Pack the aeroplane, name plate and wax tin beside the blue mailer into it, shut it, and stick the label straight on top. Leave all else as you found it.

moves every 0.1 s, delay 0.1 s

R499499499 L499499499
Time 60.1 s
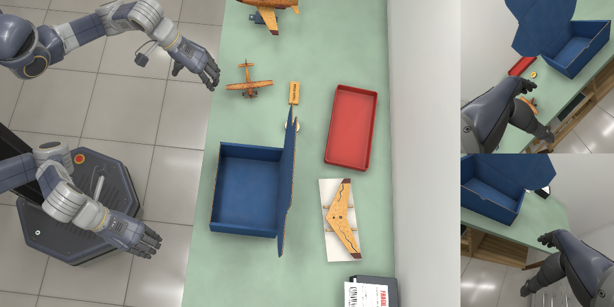C569 R434763296500600500593500463096t515488623i521606624m504606625r487607622l472604602e373763345 L469754402500600500407500537096t515512623i521394624m504394625r487393622l472396602e406754456

hold
Li501500500r500511501l500502501
R498500500 Li502500500m501500500r500542494l502524507
Li502500500m502500500r502563467l506554496
L498499500r503551448l507561468
Lr502523457l505538455
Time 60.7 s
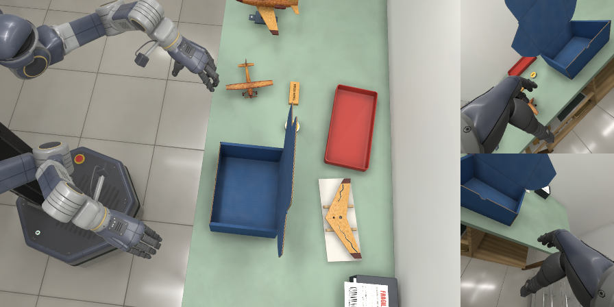C569 R434763296500600500593500463096t515488623i521606624m504606625r487607622l472604602e373763345 L469754402500600500407500537096t515512623i523395624m505394625r488438613l474423609e406754456

Ll501510465
Ll500499484
Lr500500498
Lr500499496l501500497
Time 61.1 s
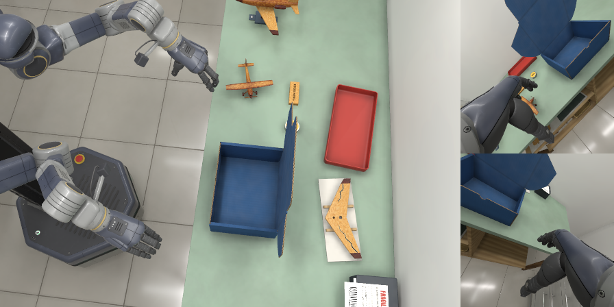C569 R434763296500600500593500463096t515488623i521606624m504606625r487607622l472604602e373763345 L468754403500600500407500538096t515512623i523394624m506394625r490460571l478461563e406754456

Ri501500500r500489501l500498501
Ri502500500m501500500r500458494l502476507 Lr500500498
Ri502500500m502500500r502437467l506446496 Lr500500499
Rm502500500r503450447l507439468
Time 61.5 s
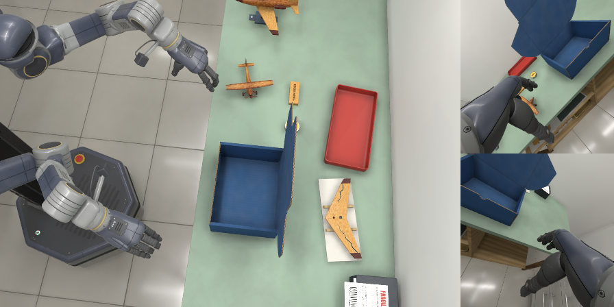C569 R434763296500600500593500463096t515488623i522605624m504606625r487590622l472597605e373763345 L468754402500600500407500538096t515512623i523394624m506394625r490460567l479461560e406754456

Rr502477457l505462455
Rl501489465
Rl500500486
Rr500500498l501500497
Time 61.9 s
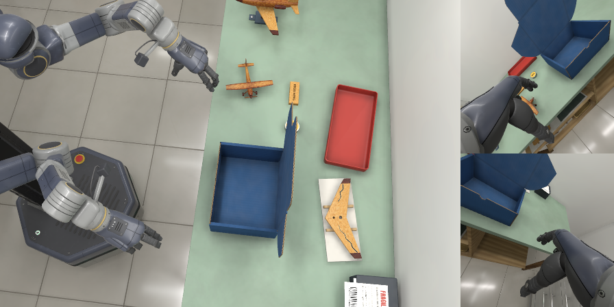C569 R434763296500600500593500463096t515488623i523606624m506606625r490540571l479538566e373763345 L468754402500600500407500538096t515512623i523394624m506394625r490460567l479461560e406754456

Rr500500498l501500498 B503498502
Rr500500498 B511494508
Rr500500498l500500498 B522489516
Rr500500498 B532485523
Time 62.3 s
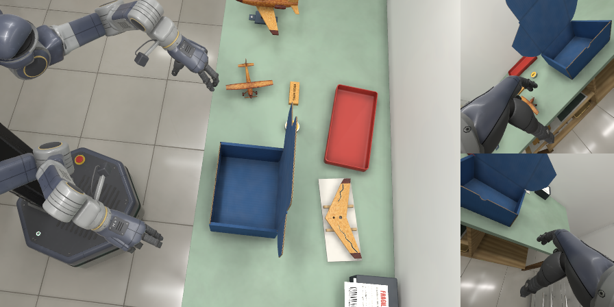C569 R436762296500600500593500464096t515488623i523606624m506606625r490539569l479538562e375763344 L469754403500600500407500537096t515512623i523394624m506394625r490460567l479461560e407754455

Rl500500499 B541481528
Rr500501499l500501499 B548477532
Rr500501499 B552475536
B553475538
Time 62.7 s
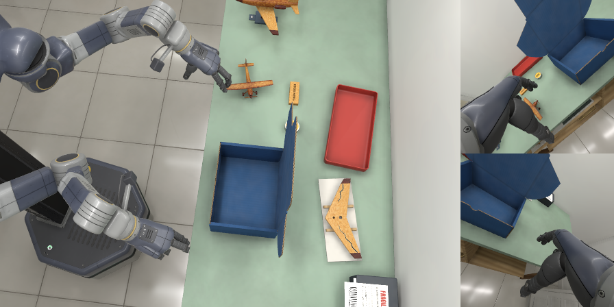C569 R455763291500600500596500471096t515488623i523606624m506606625r490539567l479539560e389763334 L479754401500600500404500529096t515512623i523394624m506394625r490460567l479461560e412754448

L498499500 B553476537
B550477535
B544479531
B537482526
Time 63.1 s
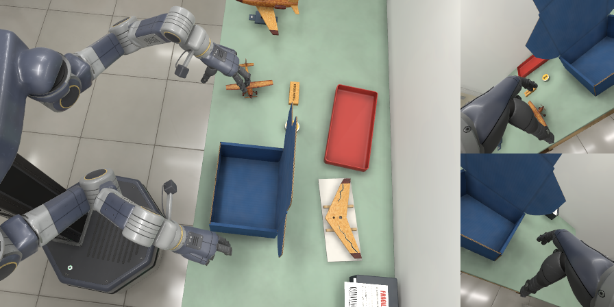C569 R481763288500600500598500483096t515488623i523606624m506606625r490540566l479539560e410763324 L492754400500600500402500517096t515512623i523394624m506394625r490460567l479461560e420754440

B529487520
B518491513
B507496506
hold
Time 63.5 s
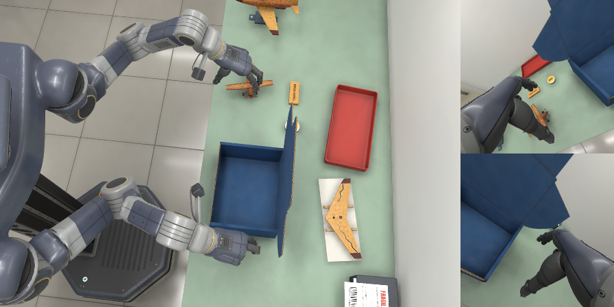C569 R495763288499600500599501489096t515488623i523606624m506606625r490540566l479539560e422763319 L499754400500600500401500511096t515512623i523394624m506394625r490460567l479461560e424754435

hold
hold
hold
hold
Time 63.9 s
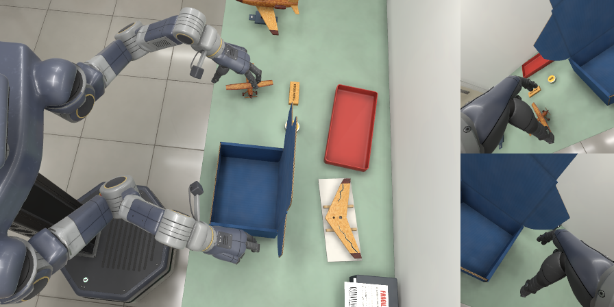C569 R494763289500600499599500489096t515488623i523606624m506606625r490540566l479539560e422763319 L498754401500600500401500511096t515512623i523394624m506394625r490460567l479461560e424754435

hold
hold
hold
hold
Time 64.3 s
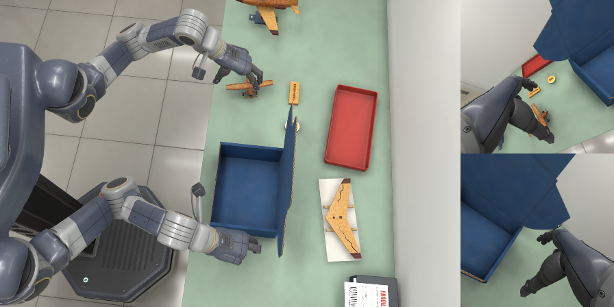C569 R495763288500600500599500489096t515488623i523606624m506606625r490540566l479539560e423763319 L499754400500600500401500511096t515512623i523394624m506394625r490460567l479461560e424754435

R496482489499500492500t500503501i500494501m500497500 L517512506t500497501i501506501m500503500
R493464479498500484500t500511501i500485501m500488500 L535525513t500489501i501515501m500512500
R493457476498500482500t500512501i501486501m500488500 L540531515500500499500t500488501i500514501m500512500
R493458477498500482500t500512500i501489500m500488500 L540530516t500488500i500511500m500512500
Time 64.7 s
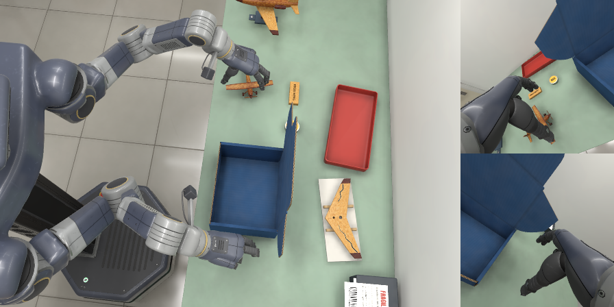C569 R494755284512599498599488489093t515492624i523598626m506602625r490540566l479539560e423763319 L507759403499600500401500511093t515508624i524402626m506398625r490460567l479461560e426756433

R492458477498500481500t500511500i500489500m500488500e509490499 L541530516t500489500i500511500m500512500e512502492
R492460478499500482500t500513500i500489500m500488500 L541530516t500487500i500511500m500512500
R494469482499500486500t500513500i500489500m500488500 L540530516501500498500t500487500i500510500m500512500
R496480487499501491500t500511500i500488500m500488500 L540529516t500496500i500505500m500505500
